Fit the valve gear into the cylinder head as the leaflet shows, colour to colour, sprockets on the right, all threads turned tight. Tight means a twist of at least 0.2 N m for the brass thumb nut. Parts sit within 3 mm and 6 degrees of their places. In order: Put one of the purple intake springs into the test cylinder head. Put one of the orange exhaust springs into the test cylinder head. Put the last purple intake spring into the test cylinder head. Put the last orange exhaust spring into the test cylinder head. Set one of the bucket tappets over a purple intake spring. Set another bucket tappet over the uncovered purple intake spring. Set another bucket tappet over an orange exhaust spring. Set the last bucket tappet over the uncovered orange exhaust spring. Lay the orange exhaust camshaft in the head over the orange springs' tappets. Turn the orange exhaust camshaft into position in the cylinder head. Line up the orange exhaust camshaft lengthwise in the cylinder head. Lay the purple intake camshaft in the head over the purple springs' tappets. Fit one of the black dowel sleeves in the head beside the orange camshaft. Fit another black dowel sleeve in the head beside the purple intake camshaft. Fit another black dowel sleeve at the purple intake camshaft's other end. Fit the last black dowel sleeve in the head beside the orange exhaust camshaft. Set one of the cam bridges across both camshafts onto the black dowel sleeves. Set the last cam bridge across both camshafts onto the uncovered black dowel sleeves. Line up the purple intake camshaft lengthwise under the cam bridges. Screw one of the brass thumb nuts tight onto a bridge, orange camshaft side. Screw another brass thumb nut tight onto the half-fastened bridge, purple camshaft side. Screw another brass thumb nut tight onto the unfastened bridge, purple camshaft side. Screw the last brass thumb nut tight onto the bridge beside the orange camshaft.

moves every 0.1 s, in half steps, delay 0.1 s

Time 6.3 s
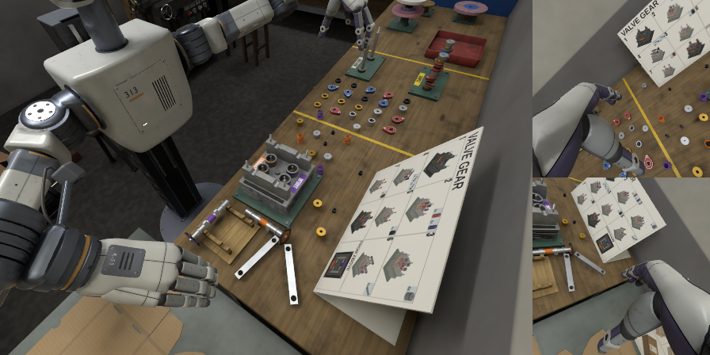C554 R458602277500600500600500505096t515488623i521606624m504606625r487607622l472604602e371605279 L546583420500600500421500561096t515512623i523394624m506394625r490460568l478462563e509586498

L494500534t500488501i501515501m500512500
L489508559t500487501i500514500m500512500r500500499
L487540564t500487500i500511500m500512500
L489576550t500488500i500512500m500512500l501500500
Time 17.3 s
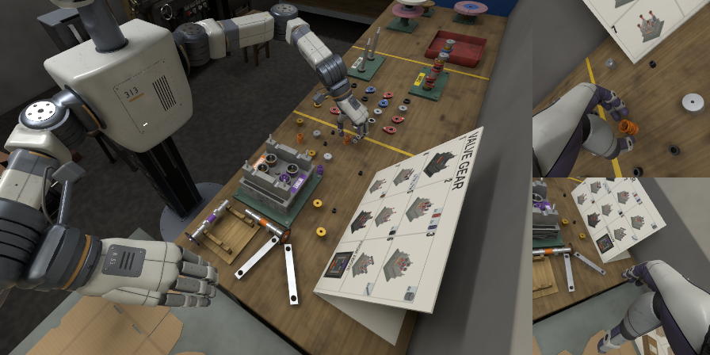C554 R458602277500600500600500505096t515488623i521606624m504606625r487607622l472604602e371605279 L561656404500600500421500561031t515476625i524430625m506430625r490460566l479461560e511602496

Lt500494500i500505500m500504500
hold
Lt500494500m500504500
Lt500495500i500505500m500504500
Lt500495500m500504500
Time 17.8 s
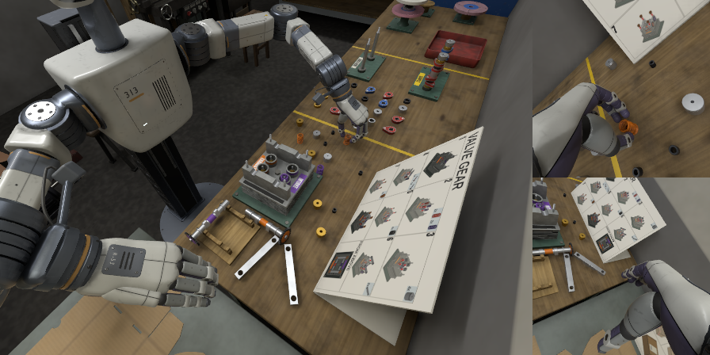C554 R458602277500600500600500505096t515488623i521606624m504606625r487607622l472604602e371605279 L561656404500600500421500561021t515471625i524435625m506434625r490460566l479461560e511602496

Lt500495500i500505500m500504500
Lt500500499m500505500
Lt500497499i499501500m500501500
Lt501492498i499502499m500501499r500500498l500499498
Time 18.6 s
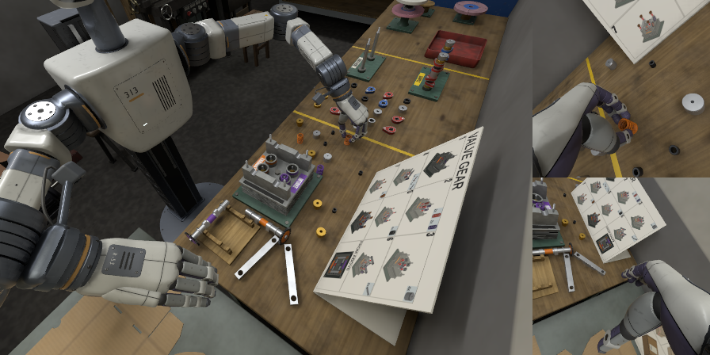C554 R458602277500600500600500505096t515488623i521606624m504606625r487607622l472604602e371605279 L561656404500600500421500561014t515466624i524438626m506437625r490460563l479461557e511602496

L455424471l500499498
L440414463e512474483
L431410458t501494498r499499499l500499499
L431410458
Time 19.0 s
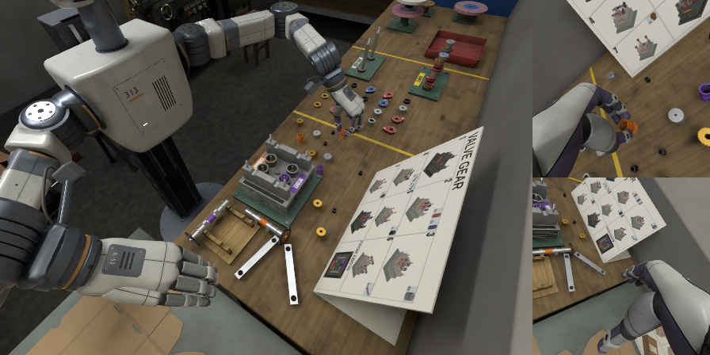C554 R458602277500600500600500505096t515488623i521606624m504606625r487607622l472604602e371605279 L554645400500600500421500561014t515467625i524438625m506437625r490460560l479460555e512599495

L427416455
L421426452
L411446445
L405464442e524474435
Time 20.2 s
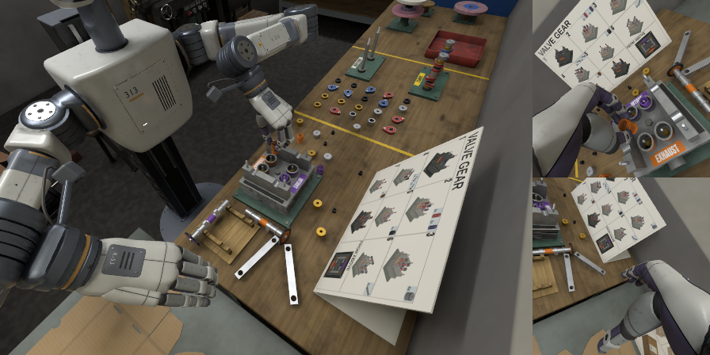C554 R458602277500600500600500505096t515488623i521606624m504606625r487607622l472604602e371605279 L496623365500600500421500561014t515467624i524438625m506437625r490459560l478459554e522587450

L475526485
hold
hold
hold
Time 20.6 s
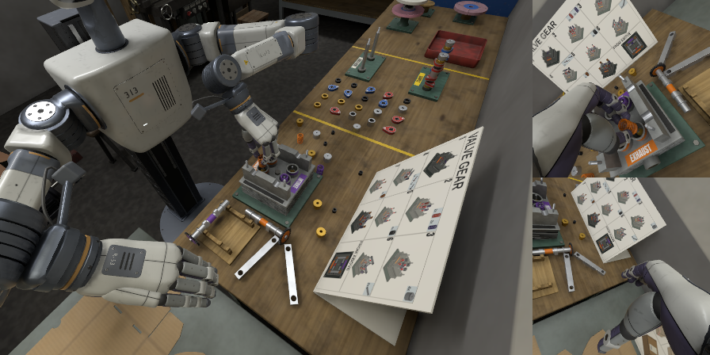C554 R458602277500600500600500505096t515488623i521606624m504606625r487607622l472604602e371605279 L489628361500600500421500561014t515467624i524438625m506437625r490459560l478459554e522588441

hold
L500516500
L498532501
L498542501
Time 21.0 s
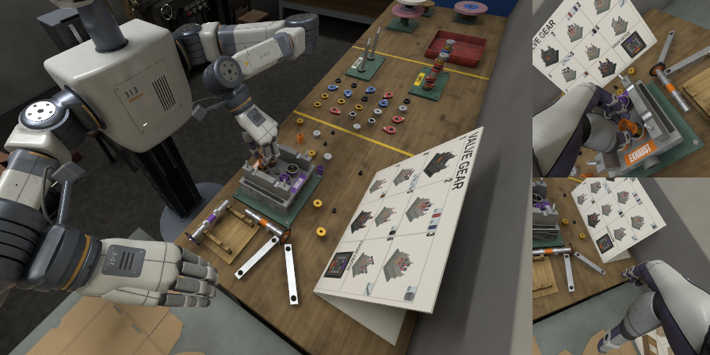C554 R458602277500600500600500505096t515488623i521606624m504606625r487607622l472604602e371605279 L489630361500600500421500561014t515467624i524438625m506437625r490459560l478459554e522589442

L500540500
L500526500
L500510500
hold
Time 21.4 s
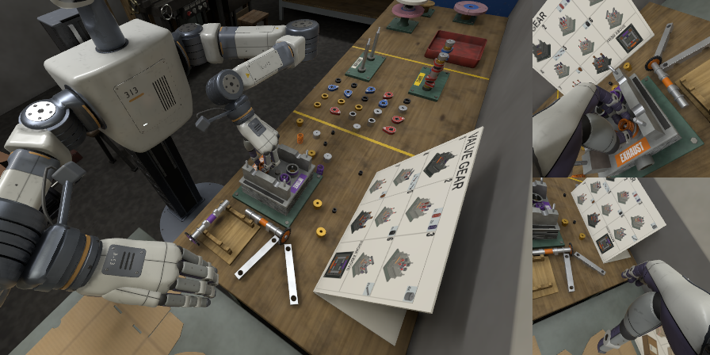C554 R458602277500600500600500505096t515488623i521606624m504606625r487607622l472604602e371605279 L489637361500600500421500561014t515467624i524439625m506437625r490459560l478459554e522593442

hold
Lt501497499i500501499m500502499
Lt500499500i501500500m500501500
Lt500502500i500498500m500498500
Lt500504500i500496500m500495500
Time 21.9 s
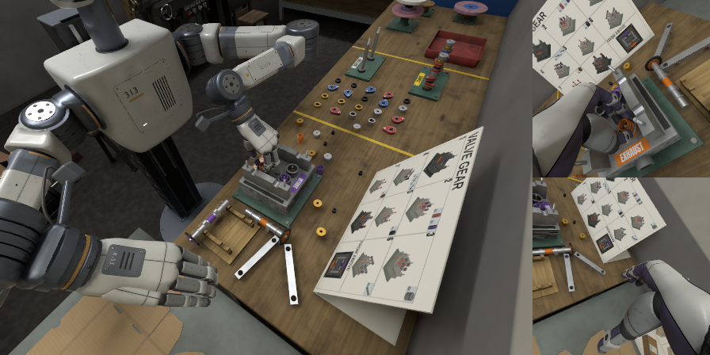C554 R458602277500600500600500505096t515488623i521606624m504606625r487607622l472604602e371605279 L489637361500600500421500561015t515467625i524438625m506437625r490459560l478459554e522593442

Lt500507500i500493500m500492500r500500502l500500501
Li500494500m500495500r500501503l500501503
Li500497500m500499500l501502503
Lr500501503l501501503
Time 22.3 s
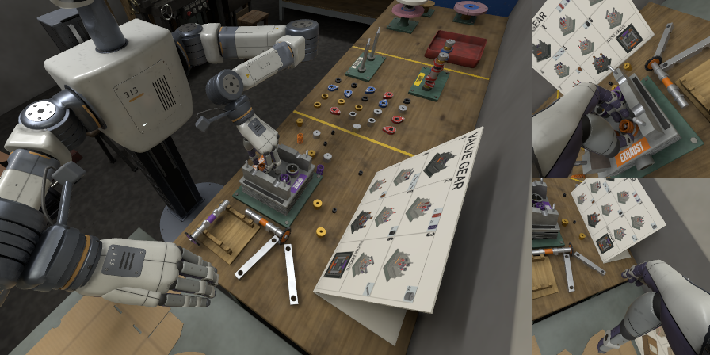C554 R458602277500600500600500505096t515488623i521606624m504606625r487607622l472604602e371605279 L489637361500600500421500561027t515474625i524432625m506430625r490460561l478460555e522593442

L507486501
L518464505502502499500r500500502l500500502
L541442511503506496500t500501500i500499500m500499500
L563430516506510495500r500499501
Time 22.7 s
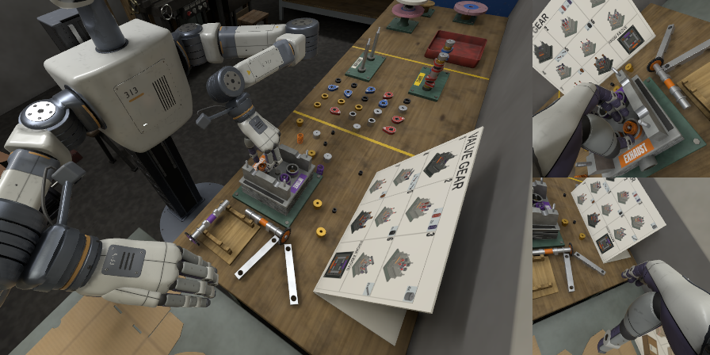C554 R458602277500600500600500505096t515488623i521606624m504606625r487607622l472604602e371605279 L491634361500600500421500561028t515475625i524431625m506432625r490461564l479461558e522592443

L584434521508512494500r500499501e499464563
L596448524508512494500
L602472526505512493500
L606496526505514493500
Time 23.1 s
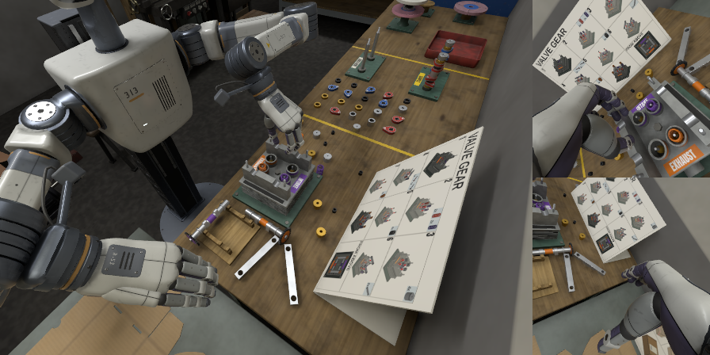C554 R458602277500600500600500505096t515488623i521606624m504606625r487607622l472604602e371605279 L507621366504600505426500567030t514476625i524430625m506431625r490460566l478461559e522586455

L599528525507514492500
L579564521507514492500
L556592515507514492500
L540604509507514492500e499542525
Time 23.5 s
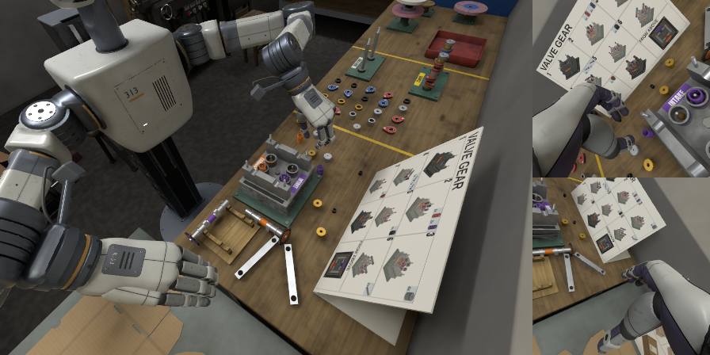C554 R458602277500600500600500505096t515488623i521606624m504606625r487607622l472604602e371605279 L527625371510599509433500574030t514476625i524430625m506431625r490460566l478461559e522590465

L525598506505510493500e498532514
L513582505502506495500
L505554502
L503524501
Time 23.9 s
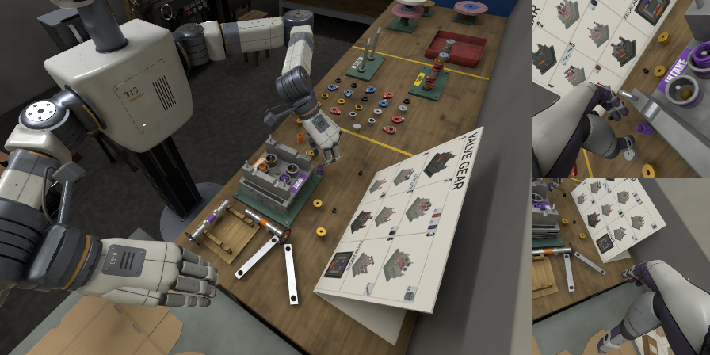C554 R458602277500600500600500505096t515488623i521606624m504606625r487607622l472604602e371605279 L533645372515598512439500579030t514476625i524430625m506431625r490460566l478461559e521598469

hold
hold
hold
L499518498
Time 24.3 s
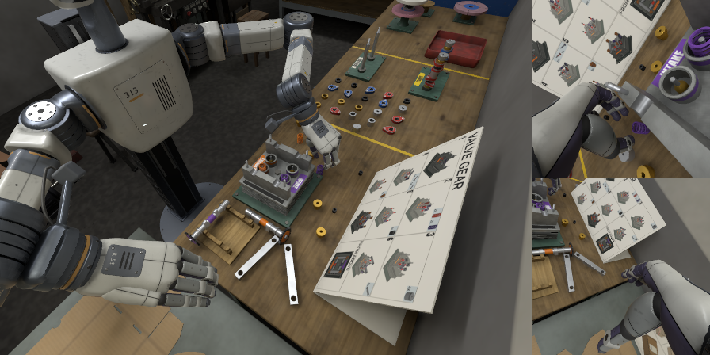C554 R458602277500600500600500505096t515488623i521606624m504606625r487607622l472604602e371605279 L533648372516598512439500579030t514476625i524430625m506431625r490460566l478461559e521599469

L499534498
L497542499
L500534500
L500522500
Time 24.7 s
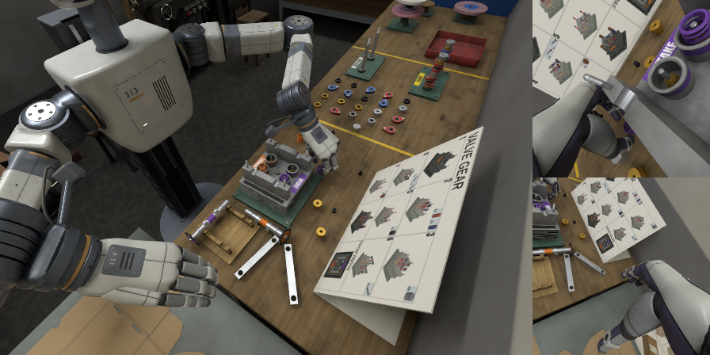C554 R458602277500600500600500505096t515488623i521606624m504606625r487607622l472604602e371605279 L533654372515598512439500579030t514476625i524430625m506431625r490460566l478461559e521602469

hold
hold
Lt501493500i500504500m500505500
hold
Li500505500m500505500
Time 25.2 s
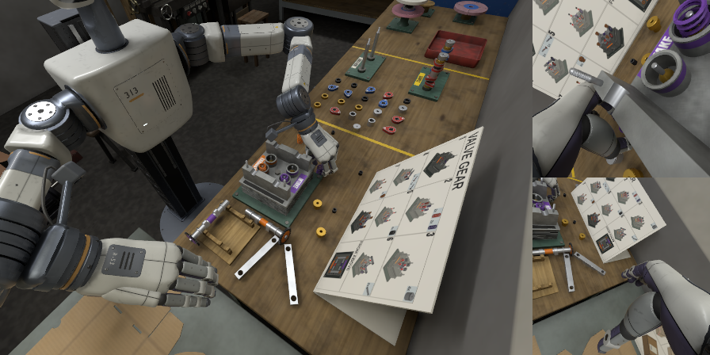C554 R458602277500600500600500505096t515488623i521606624m504606625r487607622l472604602e371605279 L533656372516598512439500579028t515475625i524431625m506432625r490460566l478461559e521603469

Lt500495500i500505500m500505500
Lt500495500i500505500m500505500
Lt500495500i500505500m500505500
Lt500500499i500505500m500500499
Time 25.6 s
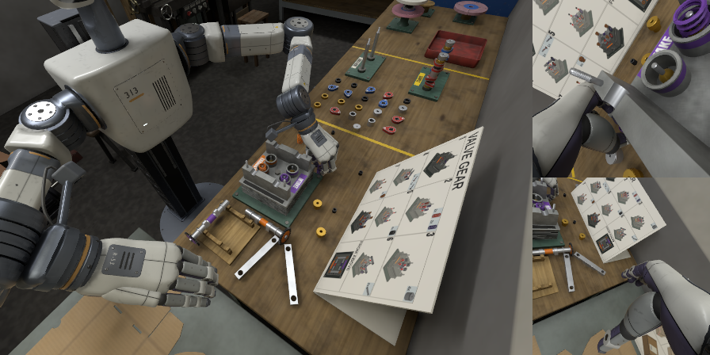C554 R458602277500600500600500505096t515488623i521606624m504606625r487607622l472604602e371605279 L533656372516598512439500579015t515468625i524438625m506437626r490460566l478461559e521603469

Lt500496499i500501500m500502499
Lt500491497i499501499m500504498r500500499l501500499
Lm500504499r500500497l501500497
L498496501t500493498
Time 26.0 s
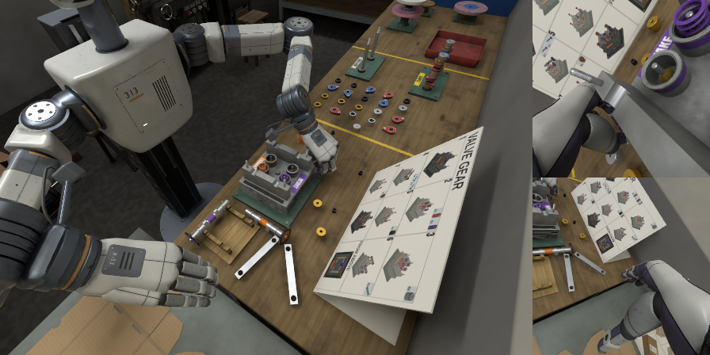C554 R458602277500600500600500505096t515488623i521606624m504606625r487607622l472604602e371605279 L533656372516598512439500579014t515468625i524439626m506438625r490460566l479461559e521603469

L495472498500502500500t500494499r500500497
L493440495500506500500r500499498l500499498
L488412493500508500500r500499498e503458496
L481396489500510500500
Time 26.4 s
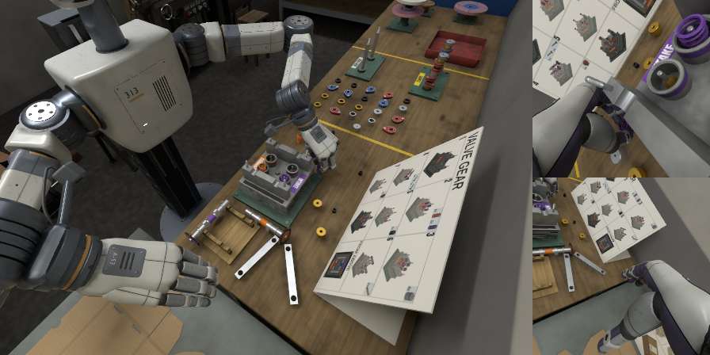C554 R458602277500600500600500505096t515488623i521606624m504606625r487607622l472604602e371605279 L532651372516598512440500580014t515467625i524439625m506438626r490460562l479461556e521601469

L479388488502512499500
L478386486500512500500
L476388487500512500500
L470394484500512500500i500503499r500500499e498448479
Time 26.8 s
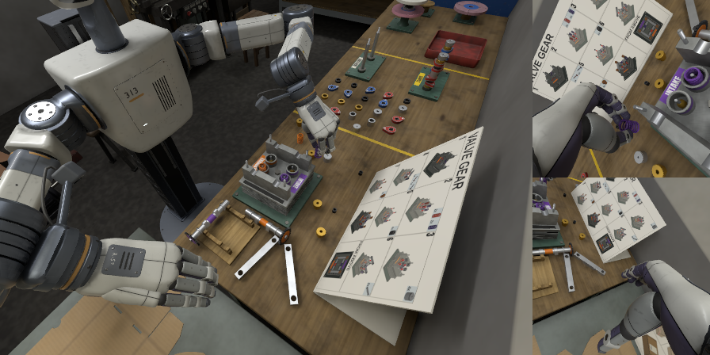C554 R458602277500600500600500505096t515488623i521606624m504606625r487607622l472604602e371605279 L528629370517598511447500585014t515467625i524439625m506438626r490459561l479460555e521592467

L448426472500514500500l500500499
L427466460500514500500t500493498
L429524459501514502500
L447566468500512500500
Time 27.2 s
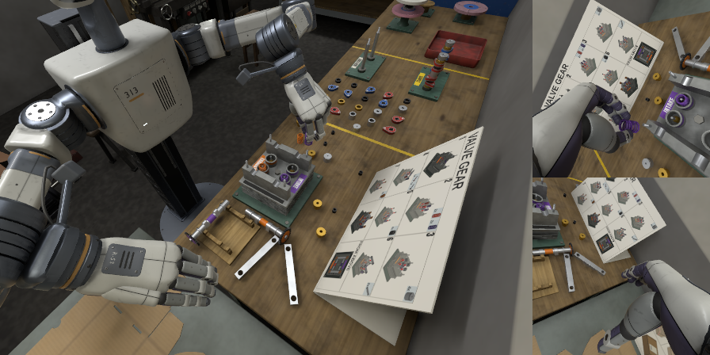C554 R458602277500600500600500505096t515488623i521606624m504606625r487607622l472604602e371605279 L518613364518598509455500589013t515467625i524439625m506438626r490459560l478460554e521583460

L469582482500510500500r500499499
L483568493500506500500m500505498
L492540497
hold
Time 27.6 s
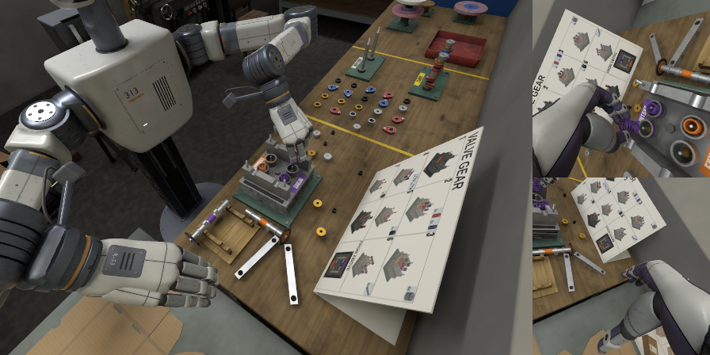C554 R458602277500600500600500505096t515488623i521606624m504606625r487607622l472604602e371605279 L510626359519598508461500592013t515467625i524439625m506438626r490458559l478460554e522589455

hold
hold
hold
hold
hold
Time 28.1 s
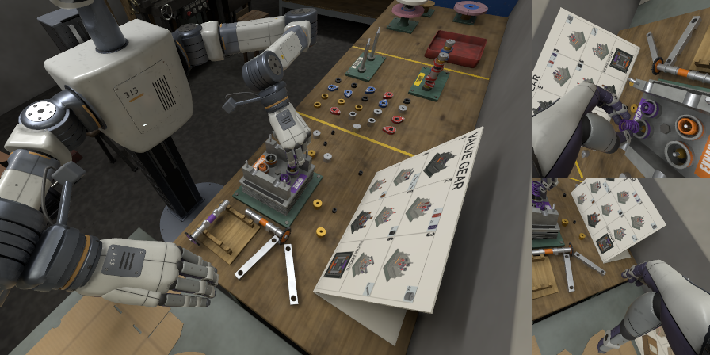C554 R458602277500600500600500505096t515488623i521606624m504606625r487607622l472604602e371605279 L510628359519598508461500592013t515467625i524439625m506438626r490458559l478460554e522591455

L501502502
L502508504
L499520503e501504506
L499530503e501508506
L500536500e501514502
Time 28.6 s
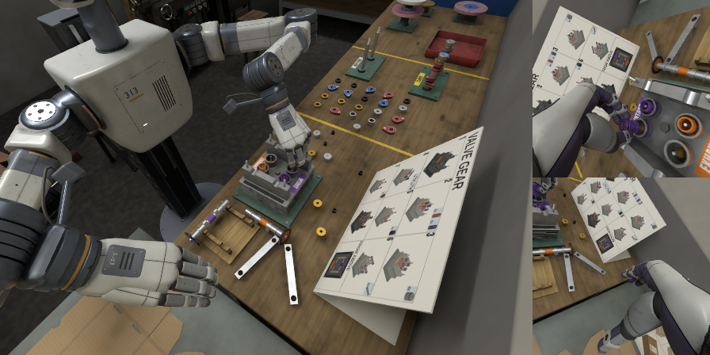C554 R458602277500600500600500505096t515488623i521606624m504606625r487607622l472604602e371605279 L510630360519598508461500592013t515467625i524439625m506438626r490458559l478460554e523591456

L500536500t501492498l500499499e501518502
L500524500e500510500
hold
hold
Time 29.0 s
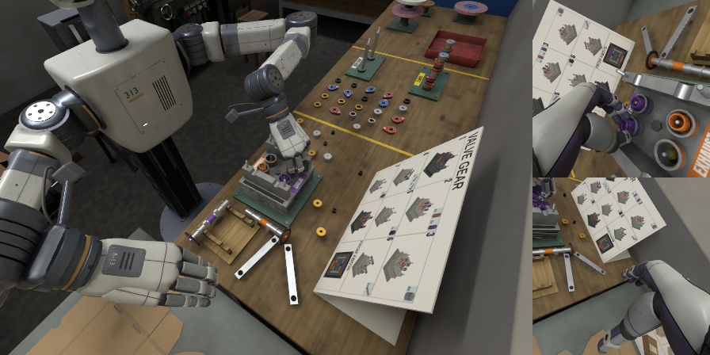C554 R458602277500600500600500505096t515488623i521606624m504606625r487607622l472604602e371605279 L510636360519598507461500592013t515467625i524440625m506438626r490458559l478459553e523594456

L500504500
hold
Lt500496499i500501500m500502499
Lt500499500i500499500m500500501
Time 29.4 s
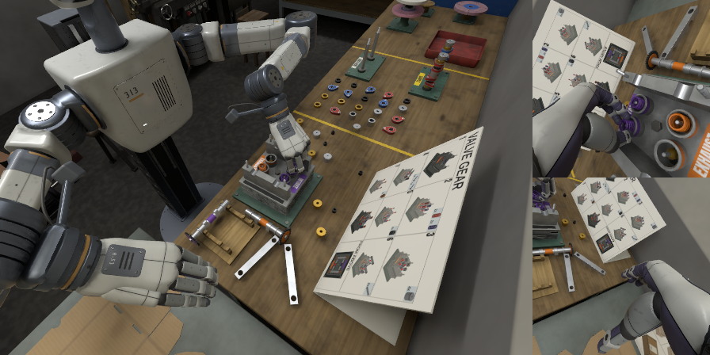C554 R458602277500600500600500505096t515488623i521606624m504606625r487607622l472604602e371605279 L510636360519598507461501592013t516467625i524439625m506438626r490458559l478459553e523594456

Lt500502500i500498500m500498500
Lt500504500i500495500m500496500
Lt500508499i500491500m500493499r500500502l500500501
L500502500i500489501m500495499l501502503
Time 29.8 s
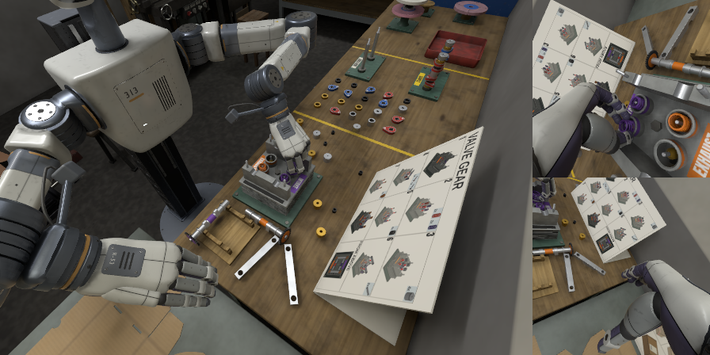C554 R458602277500600500600500505096t515488623i521606624m504606625r487607622l472604602e371605279 L510636360519598507461500592017t515469625i524439624m506436626r490458559l478459553e523594456

Lt500504499i500490501
Li500500501m500501500r500500502l500500502
L500484504t500501500i500501500m500499500l500500502
L503456512499500503500i500502500r500500502
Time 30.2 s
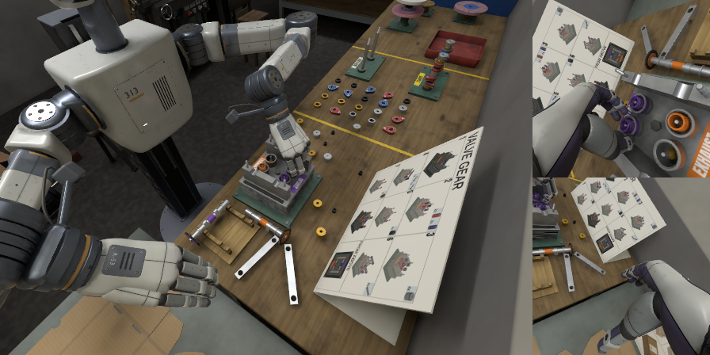C554 R458602277500600500600500505096t515488623i521606624m504606625r487607622l472604602e371605279 L510637360519598508461500592031t515475624i524428625m506431625r490458562l479461556e523594456

L508430530498500505500r500500502l501501503
L514416551496500506500l500500502
L518428578495500509500r500501502
L524454600496500511500
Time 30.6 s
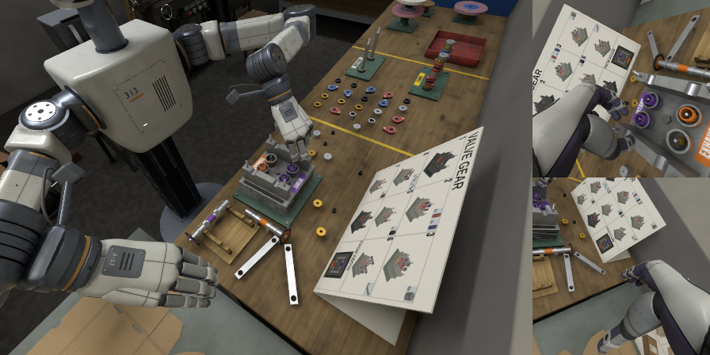C554 R458602277500600500600500505096t515488623i521606624m504606625r487607622l472604602e371605279 L511625365516599506461500592031t515476624i524430625m506430625r490458564l479461559e522589463

L526488612496500511500e464506627
L526516612496500511500r500501501
L524544604498500510500
L521570590497500508500
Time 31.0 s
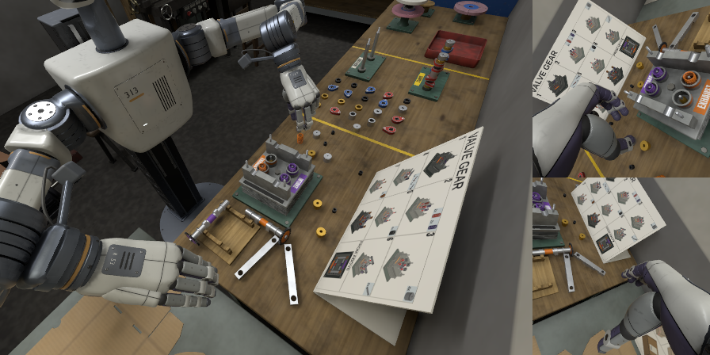C554 R458602277500600500600500505096t515488623i521606624m504606625r487607622l472604602e371605279 L516620387509600503461501592031t515476624i524430625m506430625r490459566l478461559e515590488

L520586577497500508500
L518594569497500508500
L514588556497500508500
L507578537498500505500
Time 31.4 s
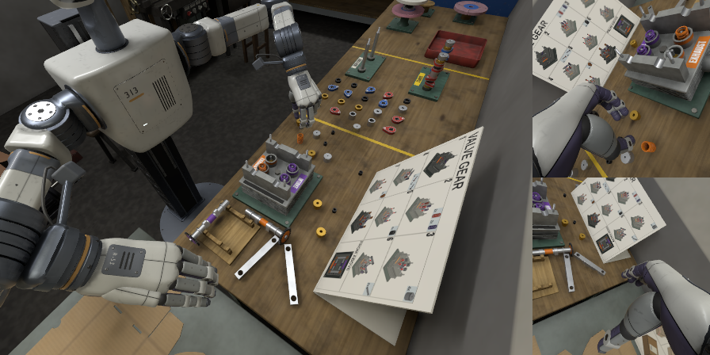C554 R458602277500600500600500505096t515488623i521606624m504606625r487607622l472604602e371605279 L520637403503600501462500592031t515476624i524430625m506430625r490460566l478461559e503596508

L504552518499500503500
L503524505
hold
hold
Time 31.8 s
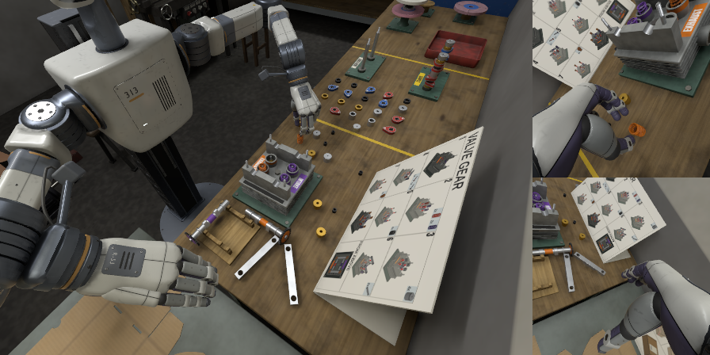C554 R458602277500600500600500505096t515488623i521606624m504606625r487607622l472604602e371605279 L521648408500600500462500592031t515476624i524430625m506430625r490460566l478461559e498598513

L500516500
L499534498
L499542498
L500536500
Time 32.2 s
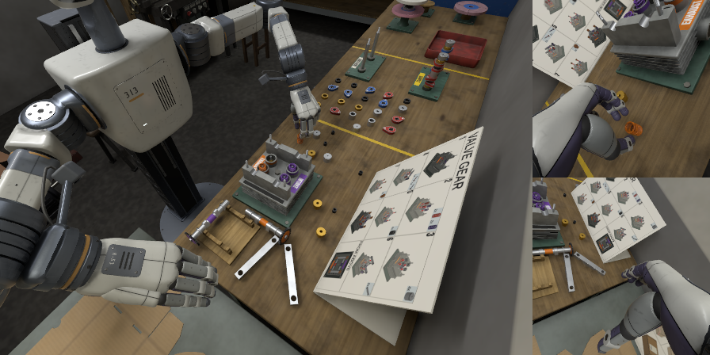C554 R458602277500600500600500505096t515488623i521606624m504606625r487607622l472604602e371605279 L521652408500600500462500592031t515476624i524430625m506430625r490460566l478461559e498598512

L500522500
hold
hold
Lt500495500i500505500m500504500
hold
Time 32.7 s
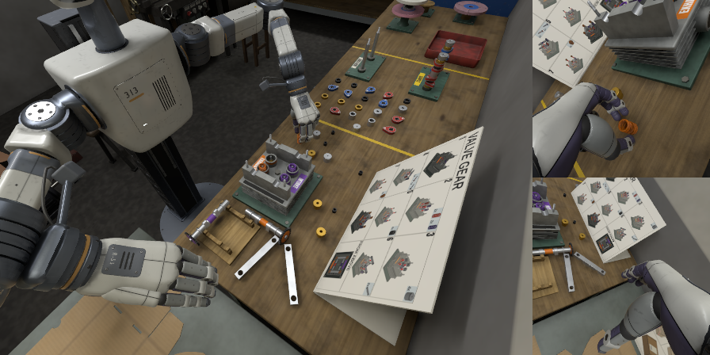C554 R458602277500600500600500505096t515488623i521606624m504606625r487607622l472604602e371605279 L521656408500600500461500592031t515476624i524430625m506430625r490460566l478461559e499599512

Li500505500m500504500
Lt500496500i500505500m500504500
Lt500496500i500505500m500504500
Li500505500m500504500
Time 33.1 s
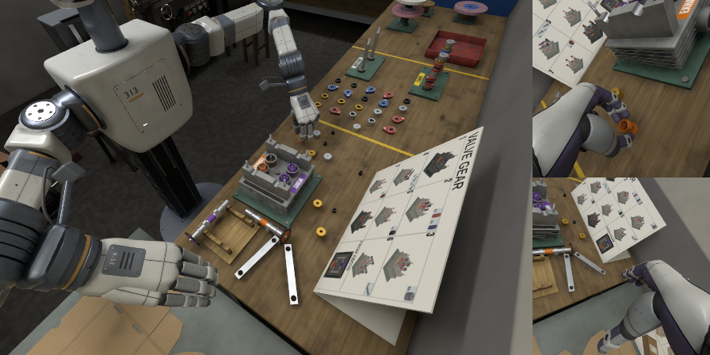C554 R458602277500600500600500505096t515488623i521606624m504606625r487607622l472604602e371605279 L521656408500600500461500592021t515471624i524436625m506435625r490460566l478461559e499599512

Lt500496500i500505500m500504500
Lt500501500i499500500m500504500
Lm500502500
Lt501494499i499504499r500500499
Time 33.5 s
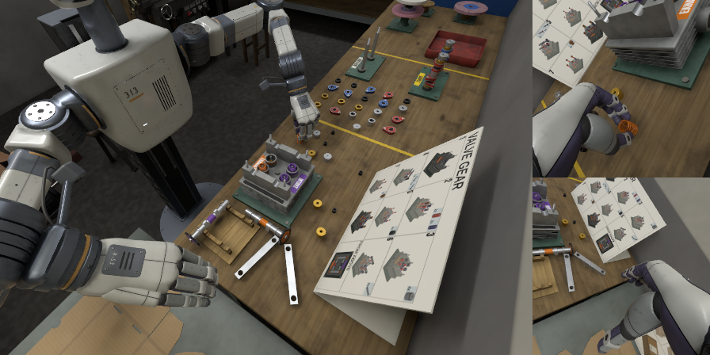C554 R458602277500600500600500505096t515488623i521606624m504606625r487607622l472604602e371605279 L521656408500600500461500592015t515470625i524440626m506439625r490460566l478461559e499599512

L500496500t501492498m500500499r500500497l501500498
L496474495t500493498i500504499
L492448488m500501499r500500497l501500497
L484422477t500495499m500502499
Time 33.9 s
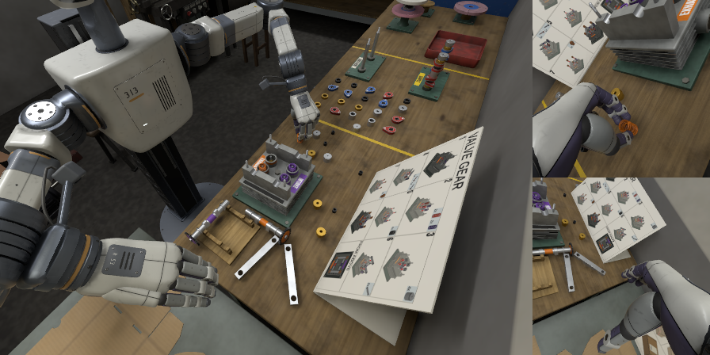C554 R458602277500600500600500505096t515488623i521606624m504606625r487607622l472604602e371605279 L521654408500600500461500592014t515469624i524440626m506439625r490460564l479461558e499599512

L480406468r500499498l500499498
Re500502500 L478398464e530482465
L478400464e532476460
L475402463
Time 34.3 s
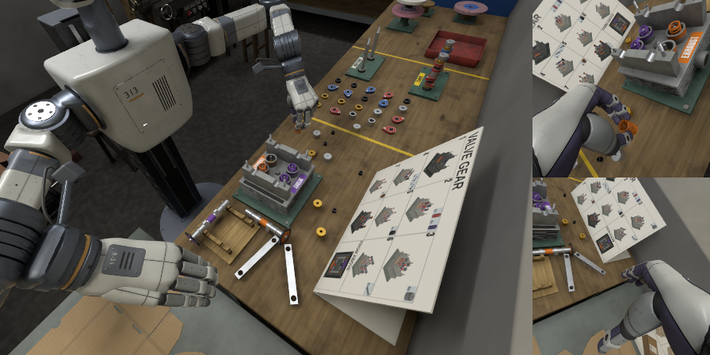C554 R458602277500600500600500505096t515488623i521606624m504606625r487607622l472604602e371605279 L517636402500600500461500592014t514469624i524440626m506439625r491459561l479460555e503597507

L470408457
L462426441t502494499i499504499r499499499l500500499
L452448425
L445474415
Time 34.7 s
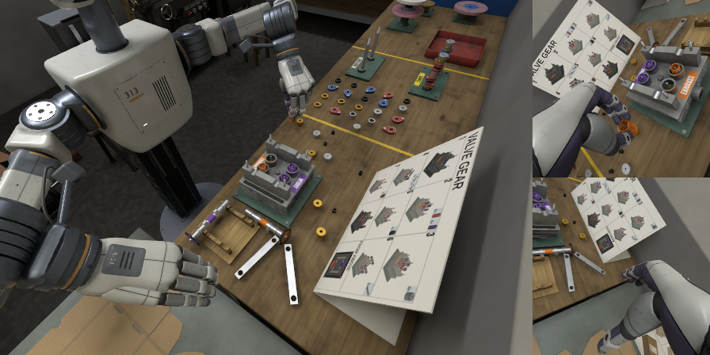C554 R458602277500600500600500505096t515488623i521606624m504606625r487607622l472604602e372606279 L511618393500600500461500592014t514469624i524440626m506439625r490459561l479460555e511591495

L445498414r500500499
L448532421e530492412
L457560434m500503499e521504430
L471566459e513518454
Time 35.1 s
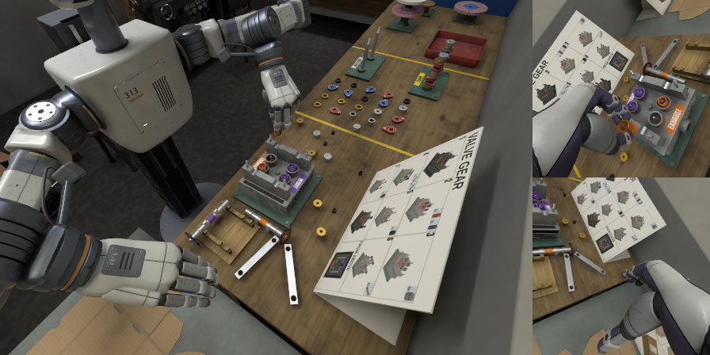C554 R458602277500600500600500505096t515488623i521606624m504606625r487607622l472604602e372606279 L500617376500600500461500592014t515469625i524440626m506439625r490459560l478460554e519587475

L482556477
L493534490t502493498l500500499
hold
hold
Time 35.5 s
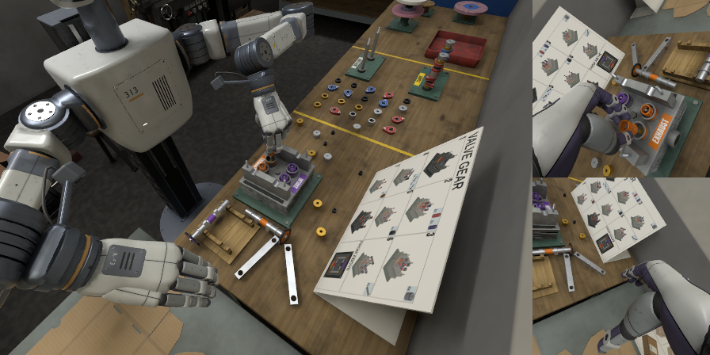C554 R458602277500600500600500505096t515488623i521606624m504606625r487607622l472604602e372605279 L495628370500600500461500592014t515469625i524440626m507439625r490459560l478460554e521591467

hold
L500502500
L500508500499500503500
L500520500
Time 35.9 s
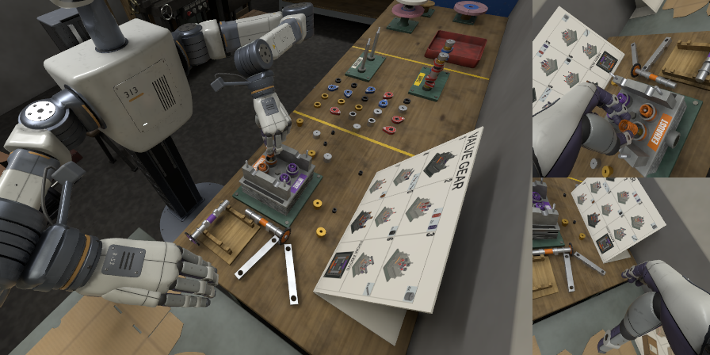C554 R458602277500600500600500505096t515488623i521606624m504606625r487607622l472604602e371605279 L495629370500600500461500592014t516469624i524440626m507439625r490459560l478460553e521591467

L500532500
L500536500
L500534500
L500522500
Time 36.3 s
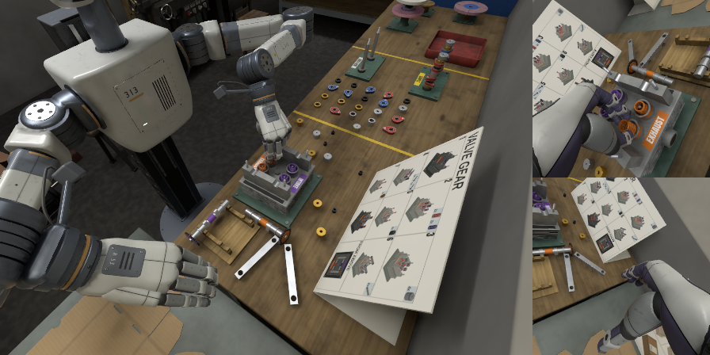C554 R458602277500600500600500505096t515488623i521606624m504606625r487607622l472604602e371605279 L495634370499600500462500592014t516469624i524440626m507439625r490459560l478460553e521594468

hold
hold
Lt500495499m500501500
Lt500498500i500501500
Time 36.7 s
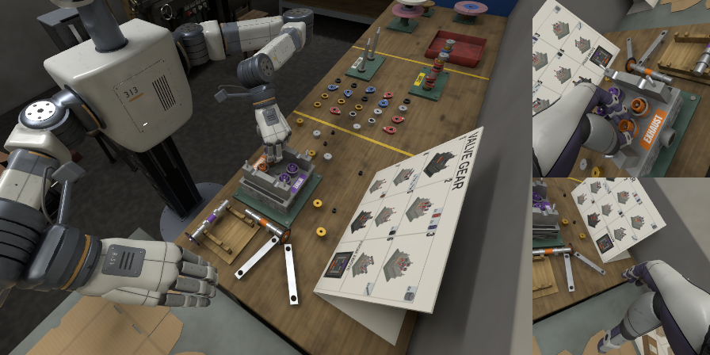C554 R458602277500600500600500505096t515488623i521606624m504606625r487607622l472604602e371605279 L495637370499600500462500592014t516469624i524440626m507439625r490459560l478460553e521596468

Lt500501500i500499500m500499500
Lt501503500i500496500m500497500
Lt501505500i500494500m500495500
Lt500506499i500491499m500494500r500500502l500501502
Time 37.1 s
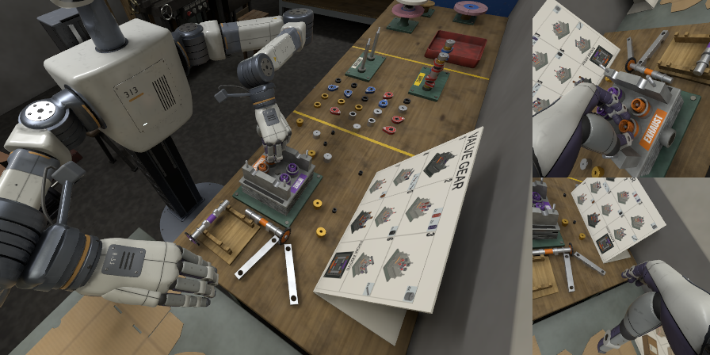C554 R458602277500600500600500505096t515488623i521606624m504606625r487607622l472604602e371605279 L495637370499600500461500592019t516471625i524438626m507437625r490459560l478460553e521596468

Lt499503500i500494500r500502503l501502503
Li500498500r500502503l501502503
L500494500t500503500i500496500m500495500r500501503l501501502
L500470500501500497500i500497500l500500502
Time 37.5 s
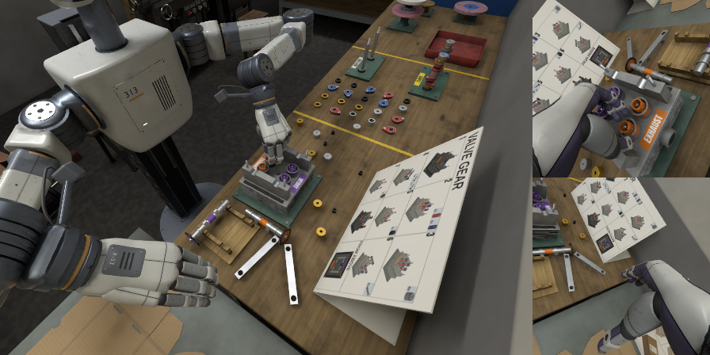C554 R458602277500600500600500505096t515488623i521606624m504606625r487607622l472604602e371605279 L495637370499600500461500592029t515475625i524431626m507432625r490461563l479462556e521596468

L505442502t500503500r500500502
L527428509504500494500r500500502
L554432520505500491500l501499501e492464524
L584458530504500489500r500499501e488480548
